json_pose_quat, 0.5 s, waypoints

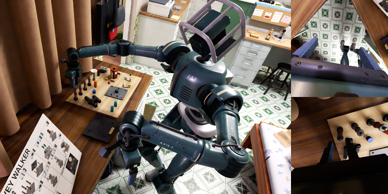R 582 -412 129, 0 0 -100, -64 -77 -1, 32. L 496 310 292, 0 0 -100, 0 -100 0, 110. Base. Camera 672 685 930, -37 -69 -62, -92 37 15
{"right": {"position": [0.582, -0.412, 0.129], "rotation": [0.003, -0.940, 0.342, -0.001], "gripper": 0.032}, "left": {"position": [0.496, 0.310, 0.292], "rotation": [0.000, 1.000, 0.001, 0.000], "gripper": 0.110}, "base": [0.000, 0.000, 0.000]}

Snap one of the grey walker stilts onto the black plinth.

{"right": {"position": [0.582, -0.414, 0.063], "rotation": [-0.001, -0.940, 0.342, -0.003]}}
